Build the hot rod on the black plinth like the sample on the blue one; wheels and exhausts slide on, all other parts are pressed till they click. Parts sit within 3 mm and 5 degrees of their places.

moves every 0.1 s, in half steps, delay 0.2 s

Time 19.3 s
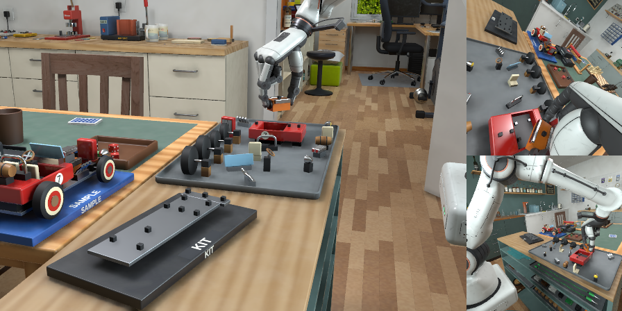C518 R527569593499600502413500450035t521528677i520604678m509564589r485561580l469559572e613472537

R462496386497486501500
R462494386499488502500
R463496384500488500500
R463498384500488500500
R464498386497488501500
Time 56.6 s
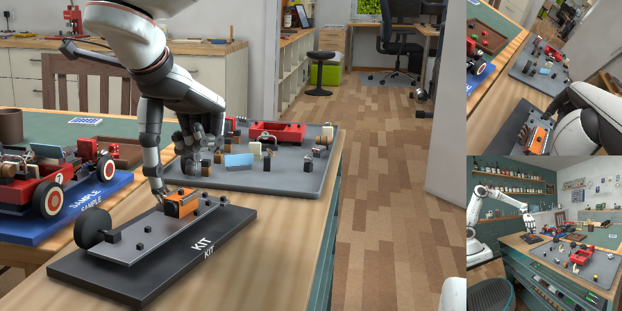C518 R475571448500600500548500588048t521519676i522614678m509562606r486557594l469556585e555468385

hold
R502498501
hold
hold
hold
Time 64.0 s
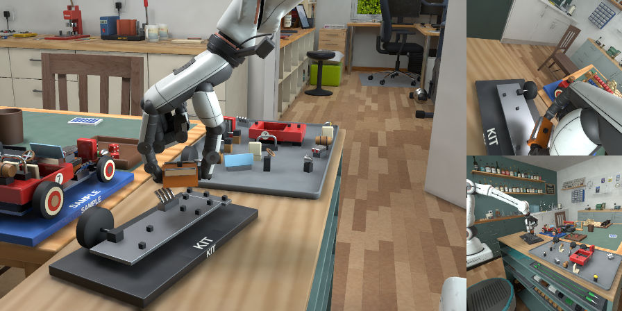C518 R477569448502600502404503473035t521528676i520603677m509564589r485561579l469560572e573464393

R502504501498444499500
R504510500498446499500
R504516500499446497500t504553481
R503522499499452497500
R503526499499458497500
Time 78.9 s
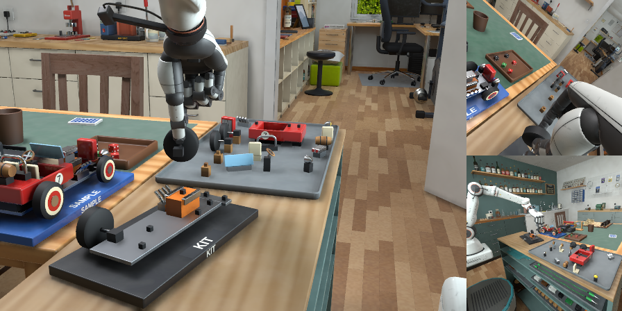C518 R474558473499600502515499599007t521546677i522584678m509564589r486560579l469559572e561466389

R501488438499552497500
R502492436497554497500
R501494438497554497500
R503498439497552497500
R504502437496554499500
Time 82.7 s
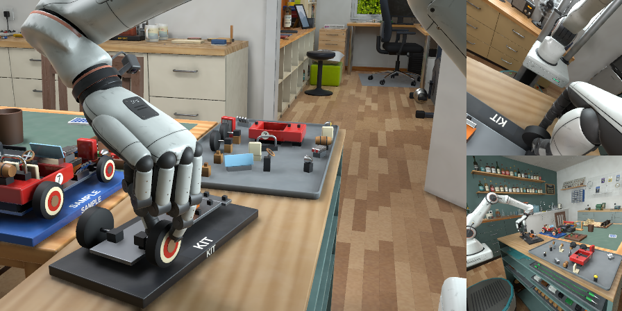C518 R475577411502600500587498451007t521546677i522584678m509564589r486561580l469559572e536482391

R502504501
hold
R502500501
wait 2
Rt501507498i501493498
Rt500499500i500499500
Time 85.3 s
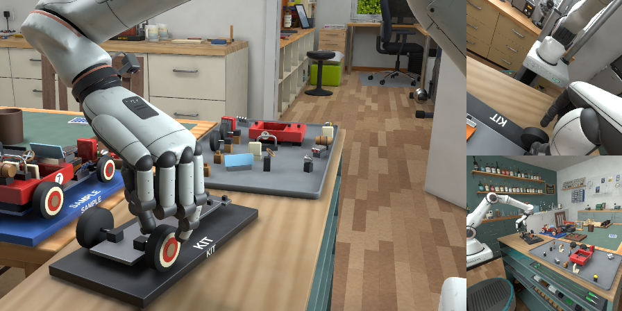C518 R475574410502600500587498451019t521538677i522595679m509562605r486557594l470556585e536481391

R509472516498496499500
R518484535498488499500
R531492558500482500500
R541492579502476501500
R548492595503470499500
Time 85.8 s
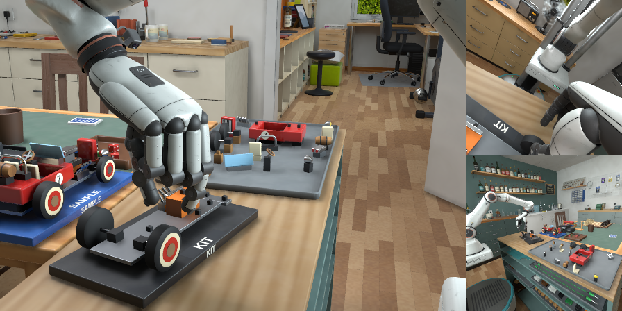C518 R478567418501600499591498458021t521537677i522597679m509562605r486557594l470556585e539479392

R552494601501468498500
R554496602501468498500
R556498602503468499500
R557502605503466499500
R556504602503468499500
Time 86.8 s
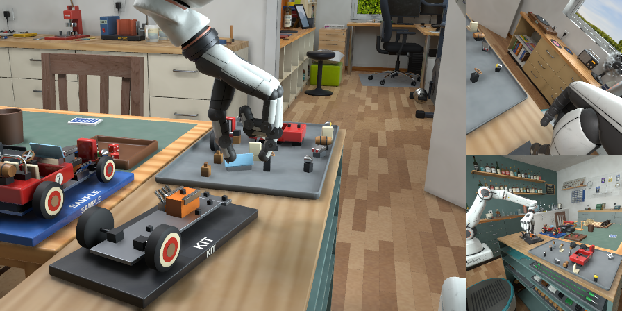C518 R506567470500600499599500515021t521536677i522597679m509562605r486557594l470556585e552474401

R560508597504468501500
R562510598504468501500
R561510596504468500500
R561512596504466500500
R560512593504466501500
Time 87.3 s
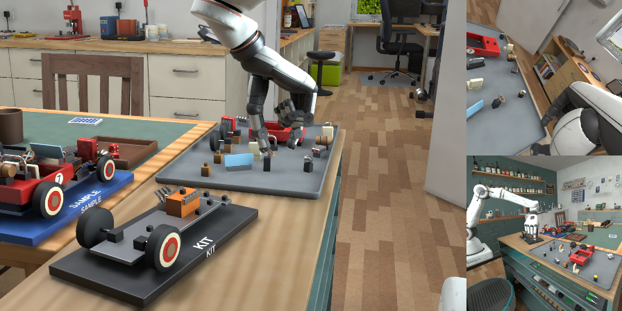C518 R522570497501600498590500544021t521536677i522597679m509562605r486557594l470556585e560472406

R560512591504468501500
R554512580504472501500
R543514565504478501500
R531514547504482501500
R520514530504488500500
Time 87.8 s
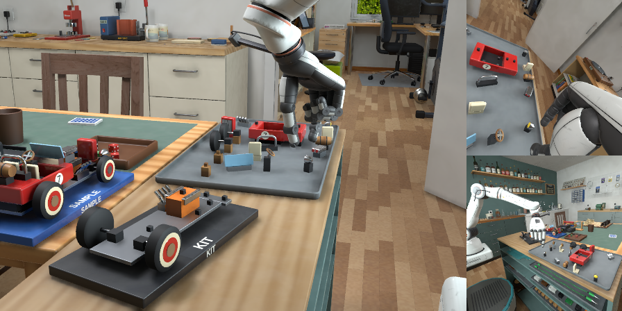C518 R539574522501600498572501569021t521536677i522597679m509562605r486557594l470556585e568473413

R510510513
R503504503502498501500
hold
R501498498
hold
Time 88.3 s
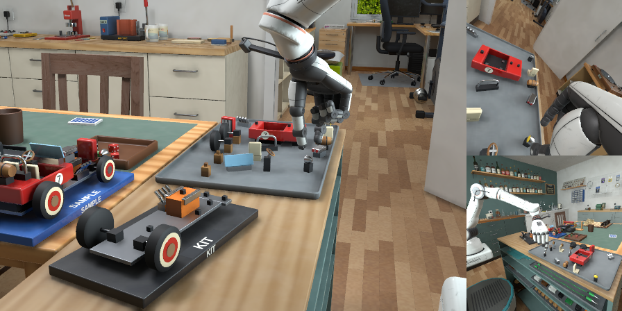C518 R541577527500600499568500574021t521536677i522597679m509562605r486557594l470556585e569473415

hold
hold
R499498497
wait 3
R501510498502498501500
R503522499502496501500
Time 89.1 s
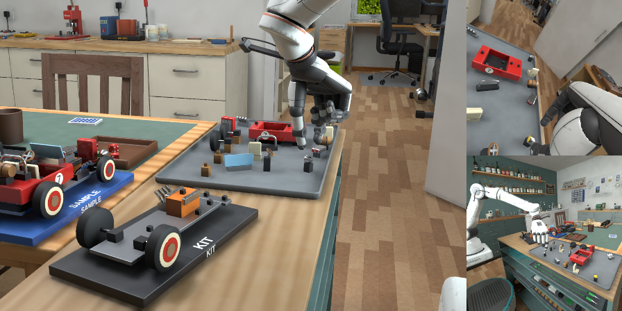C518 R541577527500600500568500574021t521536677i522597679m509562605r486557594l470556585e569473415

R503530499
R501530498
R501532498
R501532498
R501526498
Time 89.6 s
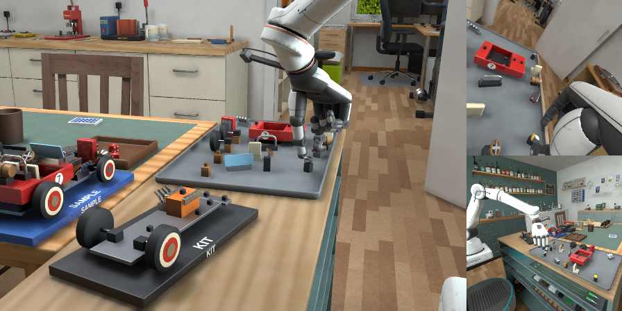C518 R541583527500600500566500575021t521536677i522597679m509562605r486557594l470556585e568474416

R501518498
R501512498
R501508498
hold
hold
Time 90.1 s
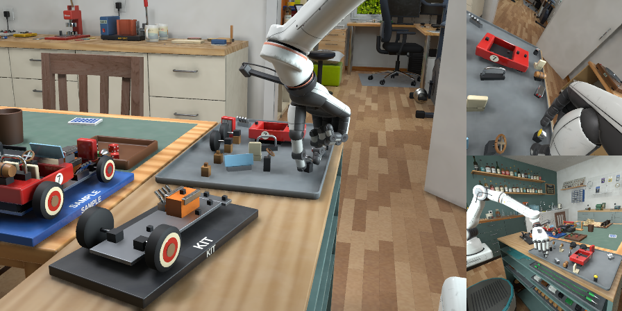C518 R541590527500600500566500575021t521536677i522597679m509562605r486557594l470556585e567476418

Rt500503500i500495500
Rt500506500i500493500
Ri500493499
Rt500505500i500493499
Rt500504500i500494500
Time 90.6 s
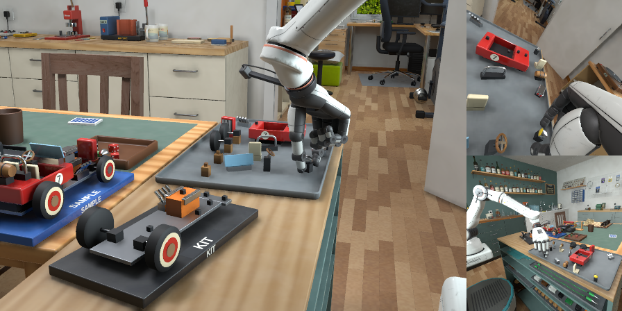C518 R541590527500600500566500575015t521540677i522591679m509562605r486557594l470556585e567476419

Rt500504500
Rt500504500i501495500
Rt500504500i501494500
Rt500505500i501494500
Rt500502500i500497500
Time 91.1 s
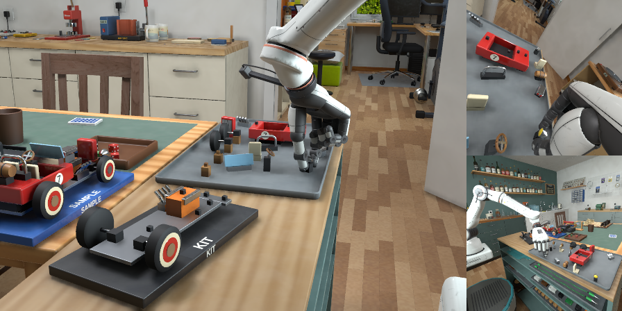C518 R541590527500600500566500575004t522547677i523583678m509562605r486557594l470556585e567476419

Rt501513496i502487495m500500498r500500498l500500498
Rt502526490i504474488m500499495r500500496l500500496
Rt504536485i507465483r500500496l501500496
R501494498m500500495r500500496l501501496
R501488498m500500495r500500496l501501496
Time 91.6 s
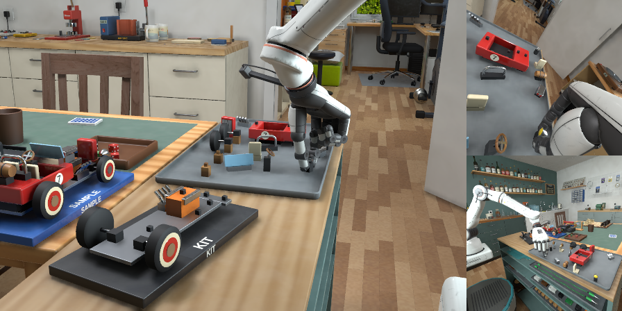C518 R541590527500600500566500575000t521550676i523579678m509562602r486557591l470556582e567476419

R501480498r500500496
R501474498m500500496r499501496l500501497
R501470498m500500496r499501496l500501497
R501470498
R501480498m500500496r500501496l500501497
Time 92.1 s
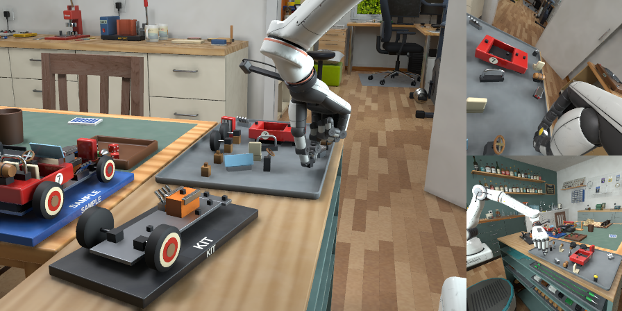C518 R541587527500600500566500575000t521550676i523579678m509562596r486557586l470557577e568475417

hold
Rm500501497r500502498l500501498
hold
R501496498m500502498r499502499
R494490489500506500500
R486484477500512500500
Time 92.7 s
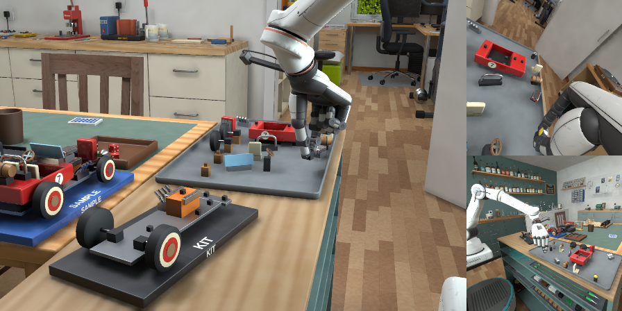C518 R541583527500600500566500575000t521550676i523579678m509563590r486560580l469559573e568474416

R472482456500524500500
R460482439500536500500
R447484423500544500500
R439486411498552499500
R436488407497554497500
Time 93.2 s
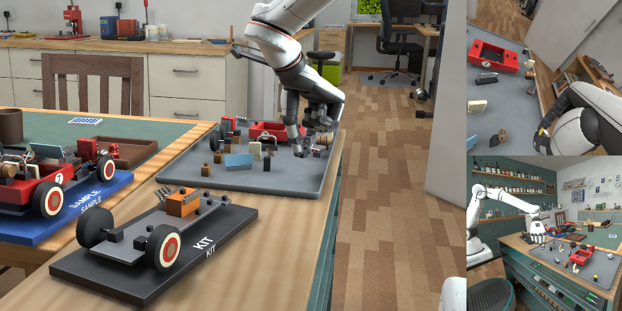C518 R536579518500600501578500562001t521550676i523579678m509565589r485560580l469559573e565474414

R437490410496552499500
R438492408496552500500
R438494408496554500500
R438496408496554499500
R440498409496554499500
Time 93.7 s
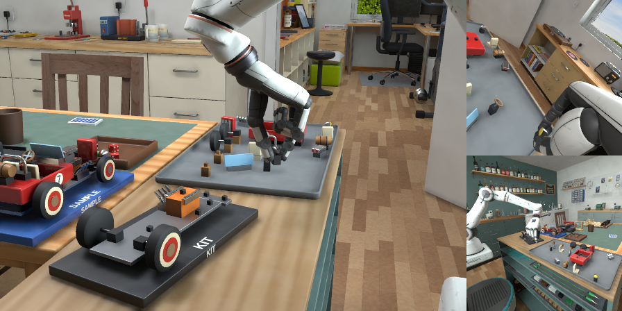C518 R517576492501600502599499512000t521550676i523579678m509565589r485560580l469559573e552479412

R438498408496554500500
R440500413496550500500
R452502427497542501500
R463506442497534503500
R476508462497524503500
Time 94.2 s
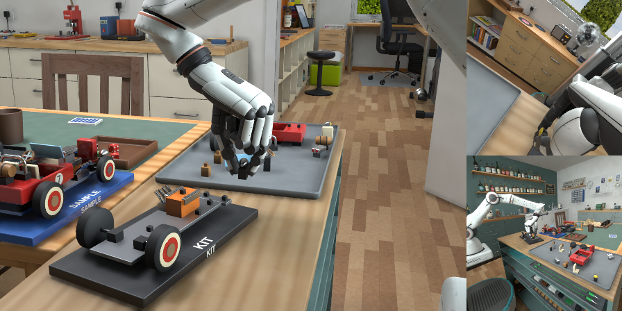C518 R502575470502600501595498468000t521550676i523579678m509565589r485560580l469559573e544485412

R486508477497514501500
R494504487497506501500t505535485r500501499
R500502496
hold
hold
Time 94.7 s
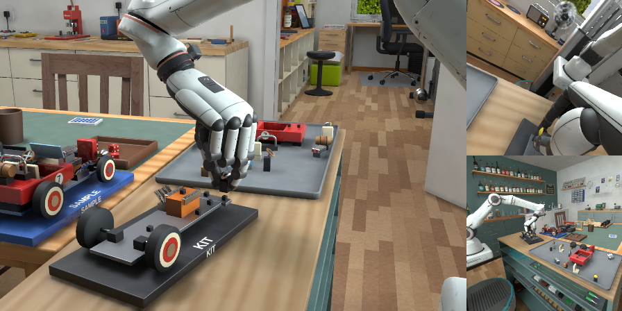C518 R495577460502600500587498450000t521550676i523579678m509565589r485561580l469559573e541487412

hold
hold
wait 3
R503504499498502499500
R501508498
R500510500499502497500
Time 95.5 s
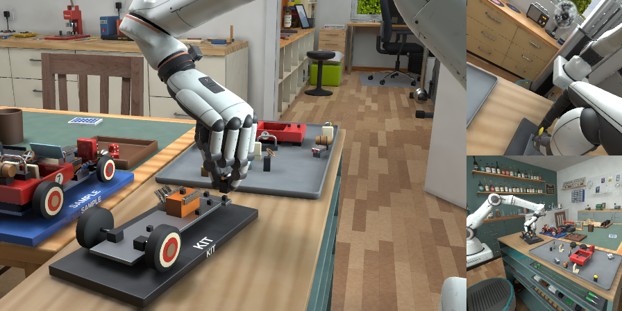C518 R495578461502600499586498450000t521551676i523580678m509565589r486561580l469559573e541487412

R500508500
R500508500
R503508499
hold
hold
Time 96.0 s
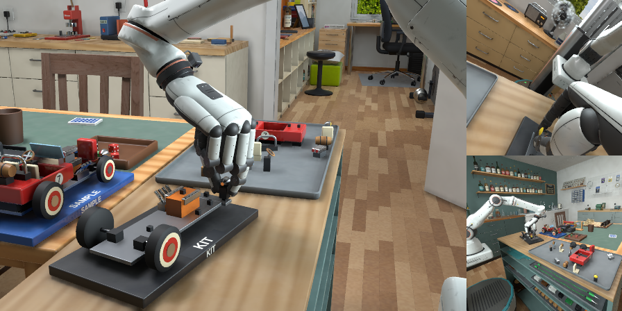C518 R495580461503600498586496449000t521550676i523580678m509565589r486561580l469559573e540489413

hold
R501502498500502500500
R501506498500504500500
R503512499
R503518499
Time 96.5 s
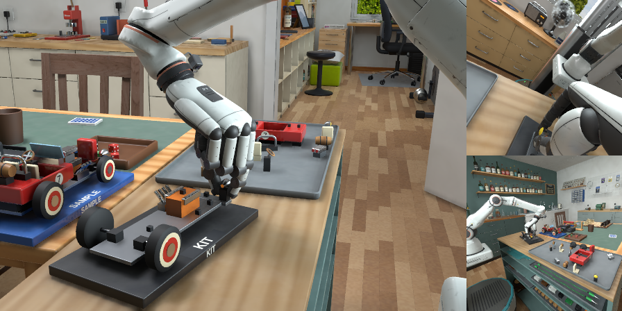C518 R495581461503600498585496448000t521551676i523580678m509565589r486561580l469559573e540489413

R503526499
R503532499
R503534499498500499500
R503536499
hold
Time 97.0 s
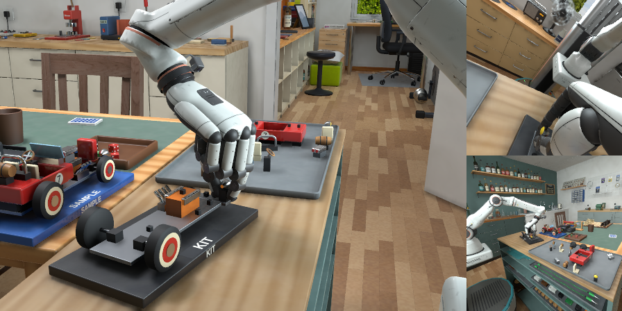C518 R495583461502600499585498447000t521551675i523580678m509565589r486561580l469559573e540489414

R505536498
R505536498
hold
hold
R505524498
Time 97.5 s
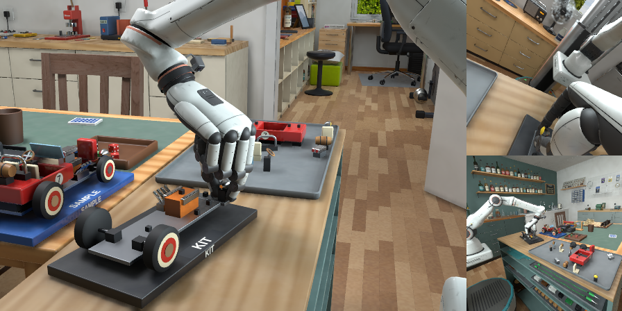C518 R494583461501600499585498447000t521551675i523580678m509565589r486561580l469559573e540489413

R505514498
R504504500
R504496500
R504494500
R504492500
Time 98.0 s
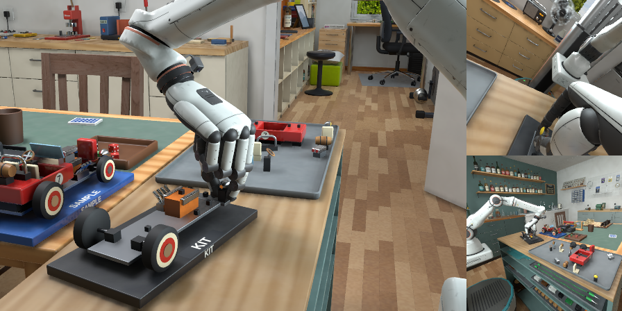C518 R495582460503600498585496447000t521550675i523579678m509565589r486561580l469559573e540489414

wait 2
Rt503524492i504477491
Rt501506498i501494498
Rt500499500i500501500
Rt500499500i500502500
Rt501499500i500502500
Rt501499500i500502500
Rt500498499i499504500
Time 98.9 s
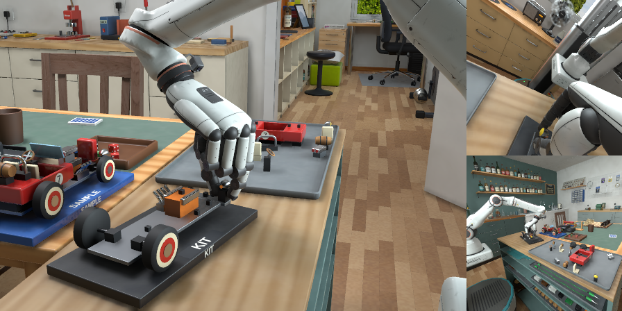C518 R495582460503600497585496447004t520547676i523581678m509565589r486561580l469559573e540489414

Rt500498499i499503500
hold
Rt500500501i499503500m500501504r500500504l500500503
Rm500498509r500499506l500499505
Rm500495509r501495507l501497508
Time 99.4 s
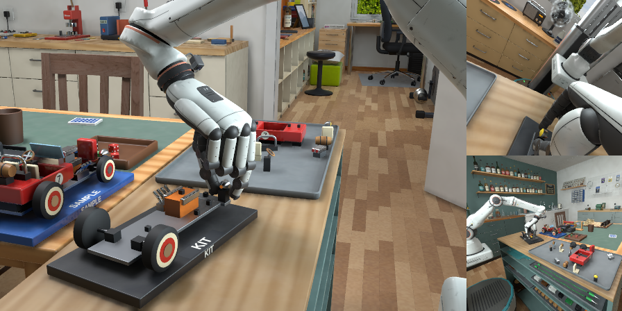C518 R495581460503600498585496447009t521544675i522584678m509565589r486561580l469559573e540489414

Rm499498509r500497507l501499504
Rm499502505r500501505l501497505
R503494499m500502505r499501505l501498504
R503482499r500500503
R502466501t500496500i500504500m499500502l501500502
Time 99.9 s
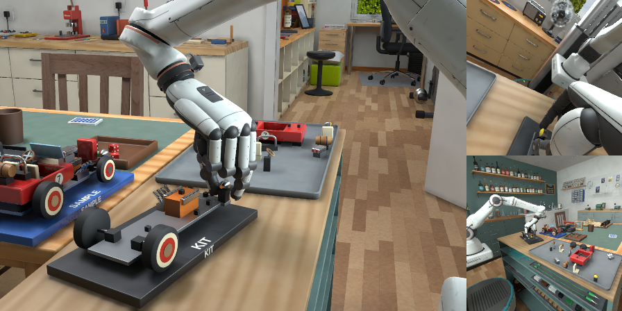C518 R495581460503600498585496447009t521545676i522588678m509563602r486558590l469556582e540489413

R500450500t501491500i500510500m499499502r500499502
R504444501t501487500i500514500
R509454510500496500500
R517470526500488500500t500494500
R532484549500478500500
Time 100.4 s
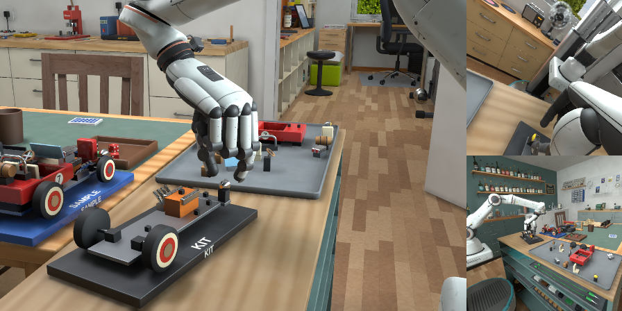C518 R495570461502600498585497448024t521534677i522599678m508562606r486557594l470555584e542486412

R543494569500468500500
R554500586502460501500i499500500
R557500594502458501500
R558500597502458501500
R562502598504456501500
